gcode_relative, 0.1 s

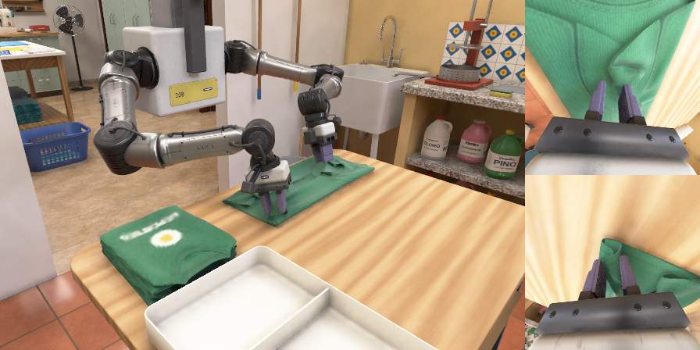R 645 -215 35, 23 10 -97, -84 -48 -25, 24. L 561 116 40, 34 -2 -94, 91 -22 34, 24. Base. Camera 1153 -830 482, -61 68 -42, 74 67 1

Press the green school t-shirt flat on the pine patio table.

T1 G91 G1 X0.2 Y0.1 Z3.5 A-1.7 B1.2 C-0.7 S24.4
T2 G91 G1 X0.4 Y-0.1 Z3.5 A-0.2 B1.3 C0.5 S23.6
